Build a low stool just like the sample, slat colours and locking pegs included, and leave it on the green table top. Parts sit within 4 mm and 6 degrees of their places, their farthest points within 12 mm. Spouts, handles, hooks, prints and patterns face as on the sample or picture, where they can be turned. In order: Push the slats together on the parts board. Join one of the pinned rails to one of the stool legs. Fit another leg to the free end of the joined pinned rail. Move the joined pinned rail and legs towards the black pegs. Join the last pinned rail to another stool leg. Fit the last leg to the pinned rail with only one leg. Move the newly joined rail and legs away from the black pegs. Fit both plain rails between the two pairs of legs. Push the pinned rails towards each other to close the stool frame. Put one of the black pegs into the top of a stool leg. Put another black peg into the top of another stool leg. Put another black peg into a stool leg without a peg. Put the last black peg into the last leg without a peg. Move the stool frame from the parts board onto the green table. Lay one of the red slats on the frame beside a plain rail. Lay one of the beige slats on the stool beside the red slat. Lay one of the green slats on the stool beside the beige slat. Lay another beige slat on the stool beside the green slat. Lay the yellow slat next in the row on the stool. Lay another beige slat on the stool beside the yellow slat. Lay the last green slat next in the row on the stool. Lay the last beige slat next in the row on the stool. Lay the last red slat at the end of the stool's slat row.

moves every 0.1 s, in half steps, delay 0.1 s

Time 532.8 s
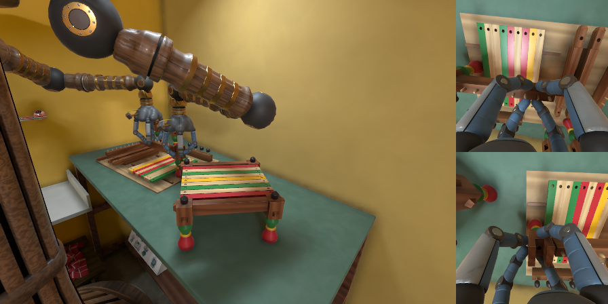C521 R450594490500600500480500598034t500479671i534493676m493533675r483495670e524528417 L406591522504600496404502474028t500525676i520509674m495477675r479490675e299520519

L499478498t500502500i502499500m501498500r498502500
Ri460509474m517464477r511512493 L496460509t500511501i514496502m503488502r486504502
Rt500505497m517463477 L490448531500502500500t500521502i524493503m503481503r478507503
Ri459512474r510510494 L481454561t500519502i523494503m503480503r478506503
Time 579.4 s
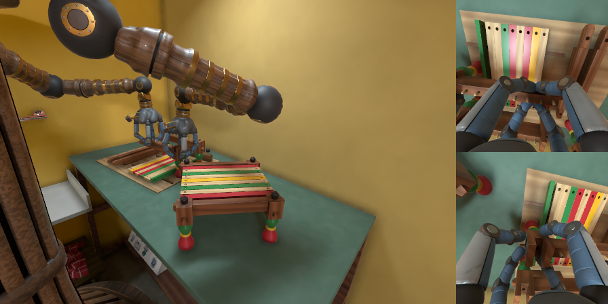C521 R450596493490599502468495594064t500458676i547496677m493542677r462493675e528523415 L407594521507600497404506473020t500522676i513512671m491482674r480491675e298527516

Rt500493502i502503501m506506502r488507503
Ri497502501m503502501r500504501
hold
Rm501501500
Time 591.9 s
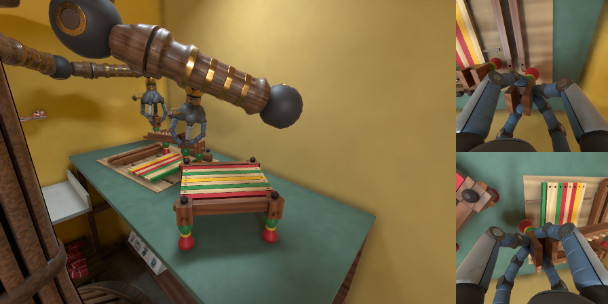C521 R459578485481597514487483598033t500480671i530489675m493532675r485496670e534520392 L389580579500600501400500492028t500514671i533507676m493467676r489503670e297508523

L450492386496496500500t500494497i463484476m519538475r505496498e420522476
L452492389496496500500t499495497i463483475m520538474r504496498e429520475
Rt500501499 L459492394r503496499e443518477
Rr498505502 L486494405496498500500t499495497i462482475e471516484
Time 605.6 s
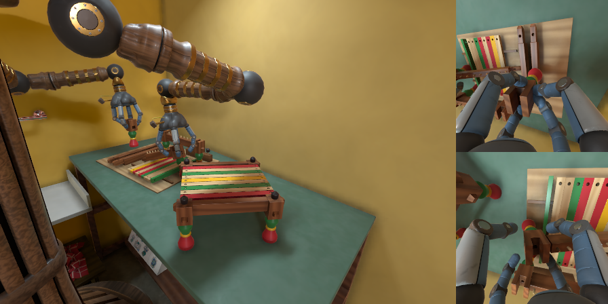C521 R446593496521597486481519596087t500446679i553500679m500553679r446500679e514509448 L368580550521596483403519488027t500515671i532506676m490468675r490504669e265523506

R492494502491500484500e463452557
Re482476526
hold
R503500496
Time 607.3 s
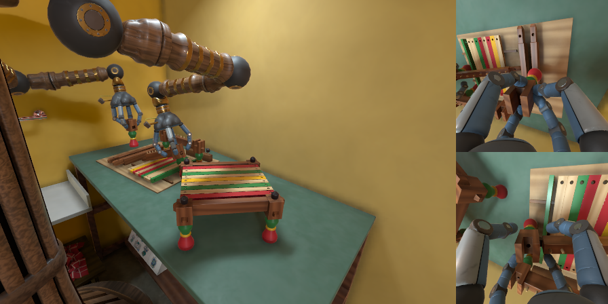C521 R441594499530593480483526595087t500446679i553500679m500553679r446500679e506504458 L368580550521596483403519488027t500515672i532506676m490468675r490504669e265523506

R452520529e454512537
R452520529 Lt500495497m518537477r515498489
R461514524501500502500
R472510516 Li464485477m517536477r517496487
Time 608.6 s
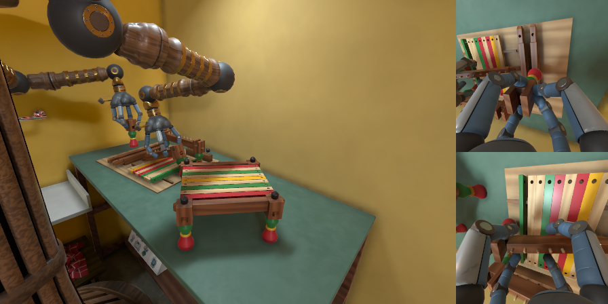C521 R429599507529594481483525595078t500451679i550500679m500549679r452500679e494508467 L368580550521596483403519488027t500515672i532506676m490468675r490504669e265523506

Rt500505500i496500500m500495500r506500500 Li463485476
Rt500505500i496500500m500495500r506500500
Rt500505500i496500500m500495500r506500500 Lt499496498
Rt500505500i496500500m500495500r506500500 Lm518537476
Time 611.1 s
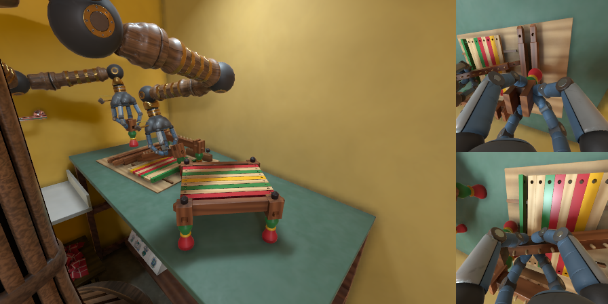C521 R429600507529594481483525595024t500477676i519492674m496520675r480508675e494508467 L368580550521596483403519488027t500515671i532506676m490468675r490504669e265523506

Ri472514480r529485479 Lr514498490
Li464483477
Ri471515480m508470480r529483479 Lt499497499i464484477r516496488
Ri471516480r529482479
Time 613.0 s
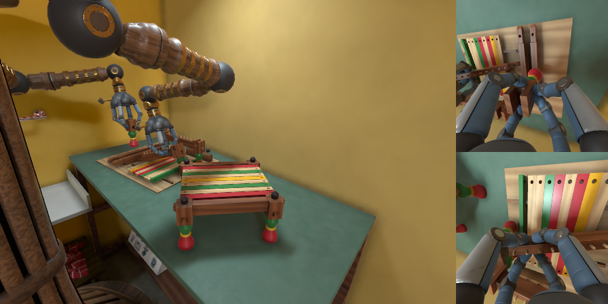C521 R429600507529594481483525595024t500477676i520493675m496521675r480507675e494508467 L368580550521596483403519488028t500515672i532506676m490468675r490504669e265523506

Lt499497499
Rt499523484m515470478 Lt500496498m520536477r513499490
R501486497
R501474497
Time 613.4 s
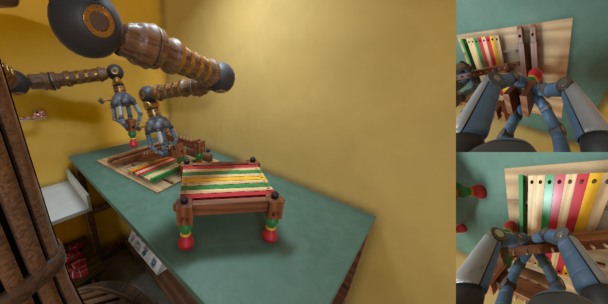C521 R429599507529594481483525595024t500477675i520493675m496521675r480507675e495508467 L368580550521596483403519488028t500515672i532506676m490468675r490504669e265523506

R508456493505502504500t499523485m516469478r529474478 Lt499497499m519535477r516496488
R517438486509502511500e548472471 Lt499497499
R529432477513502520500e575472445 L510496490t500496498m520535477r513498490
R536436471517502527500t499524485m517469478e591486417 L522496481
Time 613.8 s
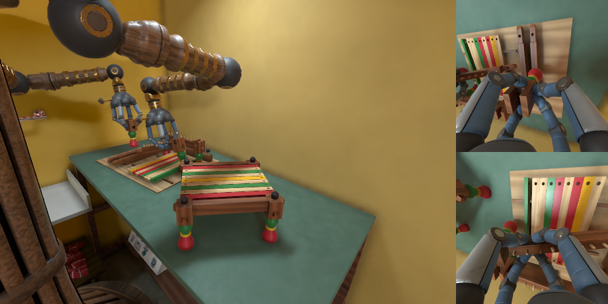C521 R432587505521597487482517597024t500477675i520493675m496521675r480507675e505503459 L369580549521596483403519488028t500515672i532506676m490468675r490504669e266524506

R538444470517502527500t499524484e586492411 L530498476
R536452473514502524500t499524484m518469478 L534498474t499497499r516496488
R524466482510502517500t499524484 L535498472t499497499
R513478490506502510500t499524484 L535498472t500496498r513498490
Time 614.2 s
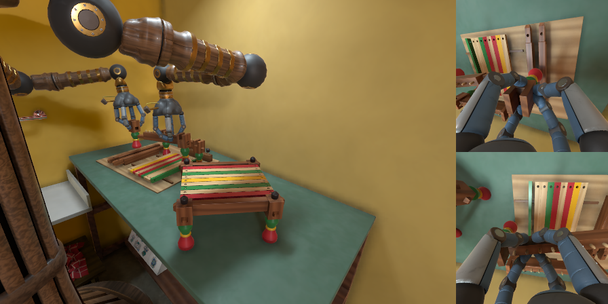C521 R438577500503600499482502598024t500477675i520493675m496521675r480507675e521502441 L376580544521596483403519488028t500515672i532506676m490468675r490504669e269525508

R504488495t499524484r528474478 L530498476
R501494497t499524484m519469477 L523498480
R498496497500500500500t499524484 L514496488t499497499r516496488
Rt499524484r528474479 L505496493t499497499
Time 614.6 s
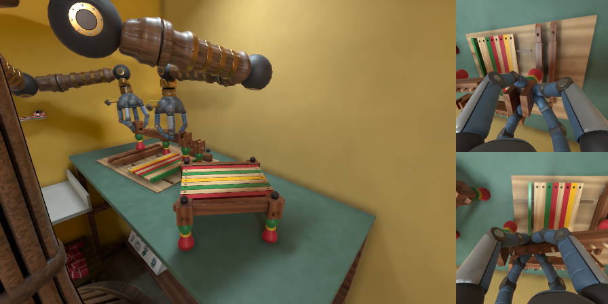C521 R439576499501600500482501598024t500477675i520493675m497521675r480507675e523502438 L381580540521596483403519488028t500515672i532506676m490468675r490504669e273526509

Rt499524484 Lt500496498r513499490
Rt498524484m520469477 L499498498i464482476
R499498498t498524484
Rt498524484 Lt499497499i464483477r516496488
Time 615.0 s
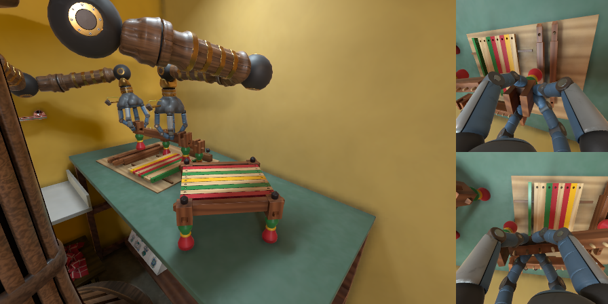C521 R439576499501600500482500598024t500477675i520493675m497521675r480507675e523502438 L382580540521596483403519488028t500515672i532506676m490468675r490504669e273526509

R499498498500502500500t498524484 Lt499497499
R499498498501506502500t498524484m521469477r527473479 L502498495t500496498m521535477r513499490
R499498498502510503500t498524484 L505498493498500501500
R499498498502514503500t498524484 L508496493
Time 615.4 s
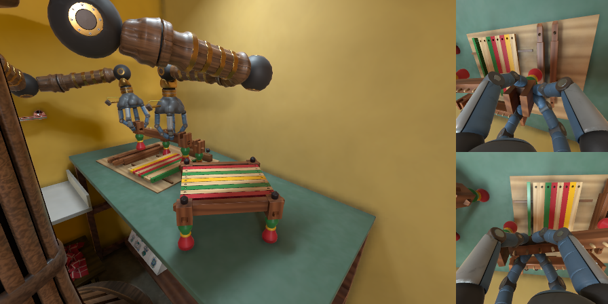C521 R439576499499600500487500599024t500477675i520493675m497521675r480507675e523504437 L382580539520596483402519488028t500515672i532506676m490468675r490504669e273526509

R497498499501512502500t498524484 L508496493m520535478r516496488
R494496501501506502500t498524484 L508498493500502500500
R491496505t498524484 L508498493500504500500i464482477r513499491
R490498506t498524484 L510498492499504498500m521535477e511494508
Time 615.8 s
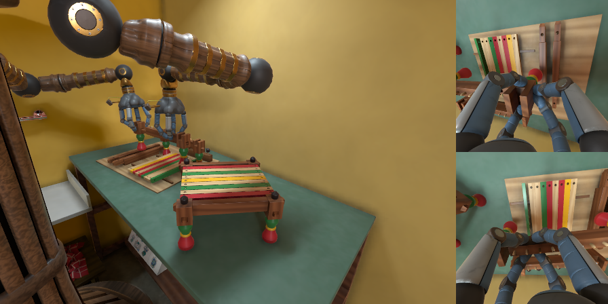C521 R438576500498600500492499600024t500477675i520493675m497521675r480507675e523505437 L384580539520596482402518489028t500515672i532506676m490468675r490504669e275526510

R487496505t498524483 L512498489m521535477
R483496507t498525483 L515498485m521535477
R501496497500500500500t500522486i470508478m503469478r531494478 L499498498499500498500t500487491i466493480m510532482r517494487
R503496496501500502500
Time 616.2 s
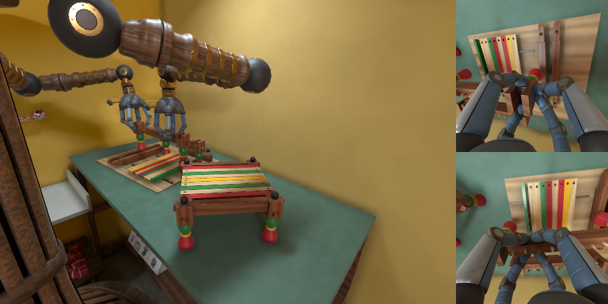C521 R438576500499600500492500600024t500476676i520492674m496520675r480507675e523505438 L384580539520596482402518491027t500516672i532508676m490469675r490505669e275525510

R499498498
Rt500522487i471509480m505470478r528490480 L500496496
Lt500488493i466492480m510533481r516496488
hold
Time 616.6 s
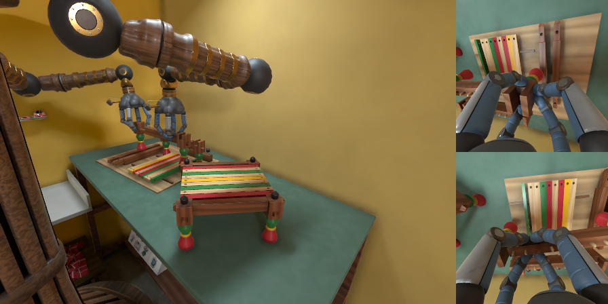C521 R438577500498600500492500600023t500477675i518490673m496519674r481509674e523505438 L384580539520596482402519490027t500516671i532508676m490469675r490505669e275525510

Ri472511481r528489481 L499498498
R498496497502504499500 L501498497499500498500
R498496497502508499500 L500498496499498498500
R496498497502508499500i472512481r528488481 L502496495
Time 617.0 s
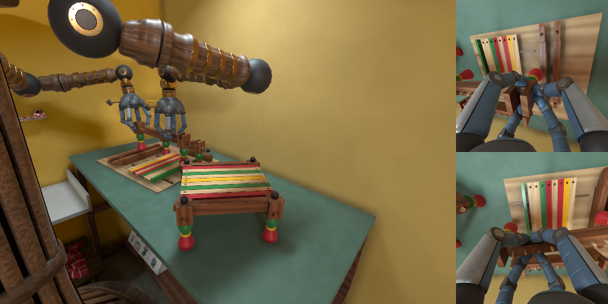C521 R438576500499600501495499600022t500477675i518490673m496519674r482509674e523505438 L384580539521596481402519489027t500515672i532508676m490469675r490505669e274526510

R495498498 L504496495
R494496501500502500500i472514481m505471479r528487481 L505498497499504498500
R494496501 L506498494499508498500
L508498493499508498500
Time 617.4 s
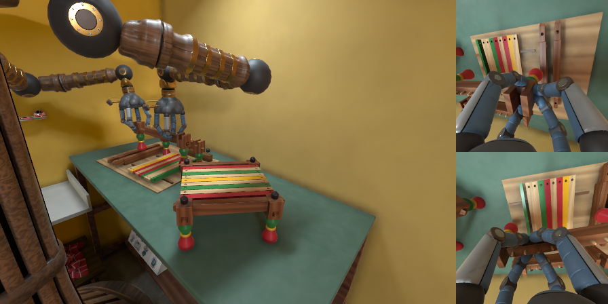C521 R438577500500600501498499600022t500477675i517489673m496518674r481509674e522506438 L384580539521596480402519492027t500516672i532508676m490469675r490505669e275526510

R494496501i473516481m506471479r528486480 L508498493499506498500t500489493m511533480r516495488
R492496502 L508498493499506498500
L510498492499508498500
R489496501i474518482r529484480 L510498492499508498500
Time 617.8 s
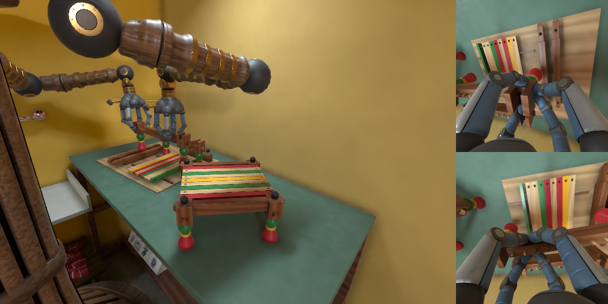C521 R437577500500600501498499600021t500477675i517489673m495518674r481508674e522506438 L384580539520596479402520497027t500516672i532509676m490470675r490505669e276525511

R490496503 L511498491499506498500
R490496503 L511498491499506498500i466490480m511532481
R490496503t500522486i474520482m507472480 L513500490499506498500
R489496504t500521487i473512481m505472480r529492480 L514500488498506497500
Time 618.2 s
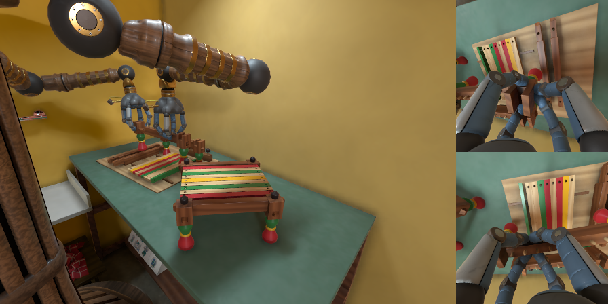C521 R437577501500600501497499600021t500477675i517488673m495518674r481508674e522506439 L385580539519596478402520502027t500517672i532509676m490470675r490506669e277525511

R485498506 L516498487498504497500t500486491i466491480m510531481
R483498507 L517498486499502498500
R482496508 L518498483
R478496510 L522498481
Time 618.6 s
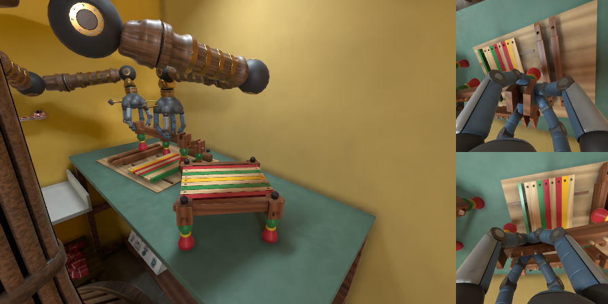C521 R436577501500600501498499600019t500477675i513485671m493516673r480508674e521506440 L386580539519596477402521506026t500518673i532515675m494473674r490506669e278525512

R476496511 L523498480m506528483
R477496508t500522487m507473481r531491479 L523498480
R477496508 L522498481i469475484m498526484r510498492
R499496498500500500500 L499498498500500500500
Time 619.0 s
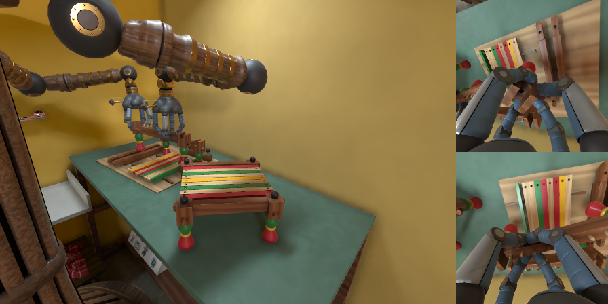C521 R435577503500600501498499600018t500478675i512484670m493515673r480509674e520506442 L387580537519595477402521507024t500516672i527527670m505473674r496501665e279525512

R499496494501500502500 L499498498499496498500
L503498496500492500500
Lt500490493i476476488m498530482
hold
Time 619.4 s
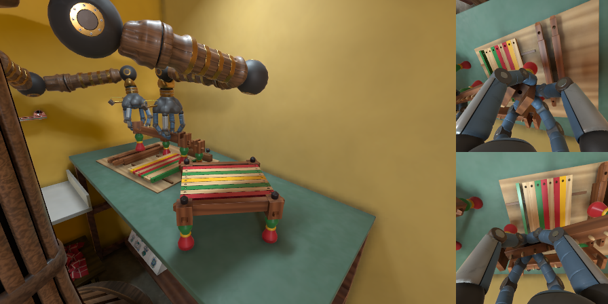C521 R435577502500600501498499600018t500478675i512485671m494516673r481510674e520506441 L387580538519595477403521507023t500514671i524524670m503471675r496499665e279525512

hold
R495498498t500522487i476515483m506472480 L506500494500494500500
R497508495500500500500 L507510492503492501500
R501520493499500498500 L508520489506492503500
R505528493 L511530487509492504500
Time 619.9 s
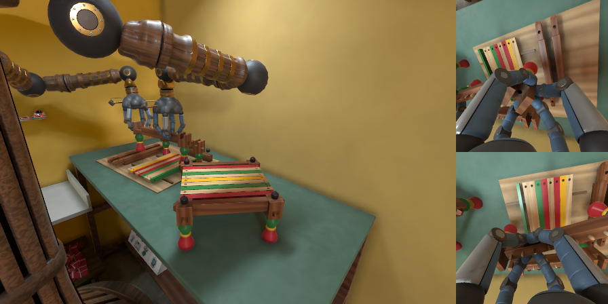C521 R436578502500600501498499600018t500478675i512485671m494516673r481510674e520507440 L387582538519596479402520505023t500514671i524524670m503471675r496499665e279526511

R508532493498500497500 L514534488512490505500
R508534493498500497500 L514536488512490505500
R506532494498500497500 L511536487512490505500
R506530494498500497500e495508503 L509534488511492503500
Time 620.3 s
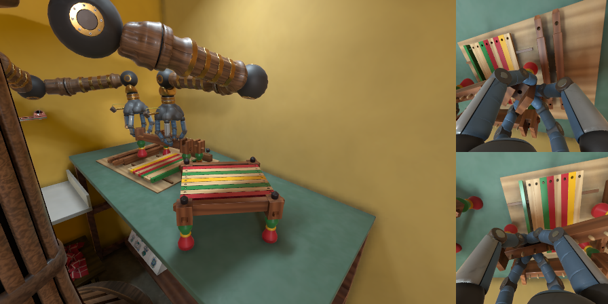C521 R439586500503600499498501600018t500478675i512485671m494516673r481510674e520511439 L389590536516598488401516502023t500514671i524524670m503471675r496499665e280530510

R503528494e497506502 L509530491508492502500
R500520496 L506522494505494502500
R498512497 L504514495
R497504499
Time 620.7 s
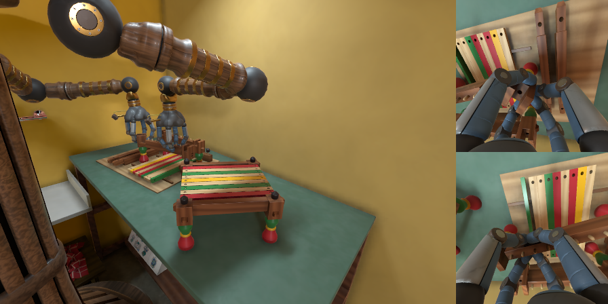C521 R440592500504600498498502600018t500478675i512485671m494516673r481510674e520512438 L390596536514599494401514499023t500514671i524524670m502471675r496499665e280532509

L502500495
hold
hold
R500496491
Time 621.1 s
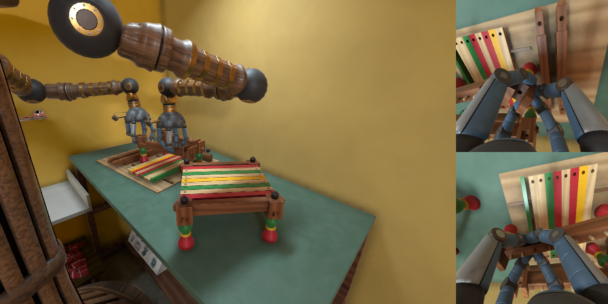C521 R440593500504600498498502600018t500478675i512485671m494516673r481510674e520513438 L390596536514599494401514499023t500514671i524524670m502471675r496499665e280532509

R505496484
R510496481
R513498479499500498500
R518498479499504498500
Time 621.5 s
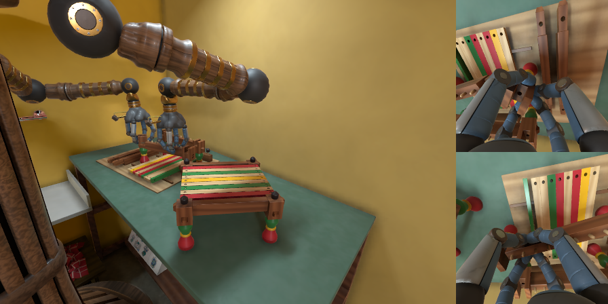C521 R441593497504600498498502600018t500479675i513485671m494517673r481510674e522513435 L390596535514599494401514499023t500513670i524521671m498471675r495499665e281532509

R519496480500508500500
R516496484500510500500
R514498488499510498500
R508498493499506498500
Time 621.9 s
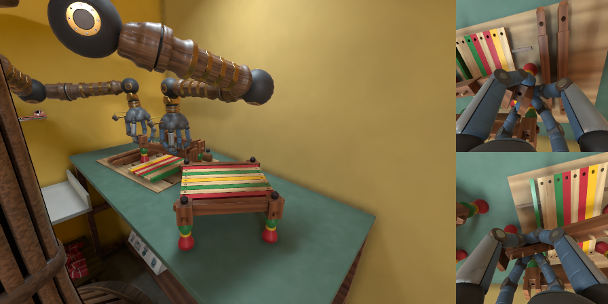C521 R445593493504600498504502600018t500479675i513485671m494517673r481510674e524513430 L390596535514599494401514498023t500513670i524521671m498471675r495499665e281532509

hold
hold
hold
hold
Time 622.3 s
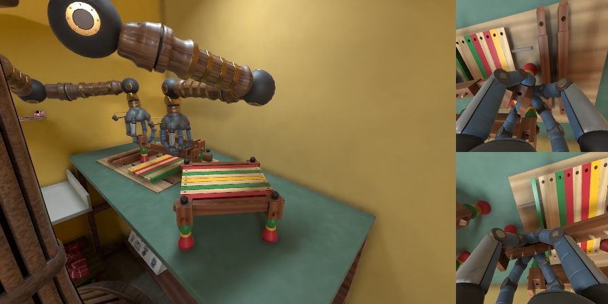C521 R446593493504600498506502600018t500479675i513485671m494517673r481510674e525513430 L390596535514599494401514498023t500513670i524521671m498471675r495499665e281532509

hold
R497496499
Ri475514482m505471479r529489481
R499496498
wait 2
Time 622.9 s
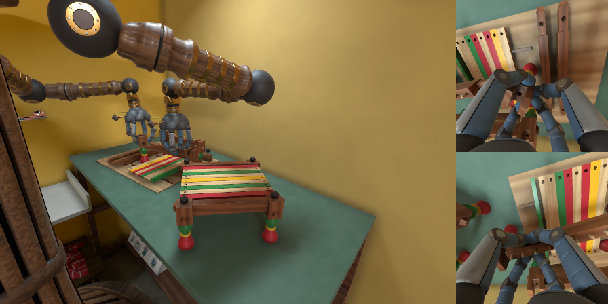C521 R446593493504600498506502600018t500479675i513485671m494517673r481510674e524513430 L390596535514599494401514498023t500513670i524521671m498471675r495499665e281532509

L499498498500500500500
hold
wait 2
L499498498500500500500
hold
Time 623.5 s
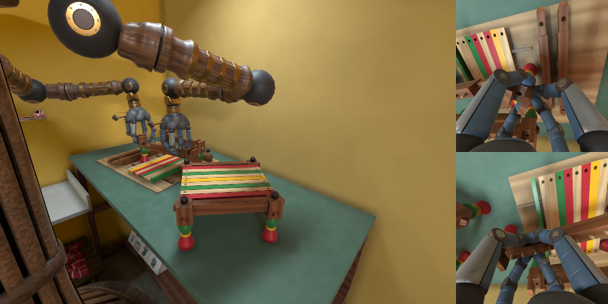C521 R446593493504600498506502600018t500479675i513485671m494517673r481510674e524513430 L390596535514599493401514498023t500513670i525521671m497471675r495499665e281532509

Li475479486
Rm506472479r528489481
Rt500521486i476515481r528488480
Lt500494496i477482488m503527484r507501496
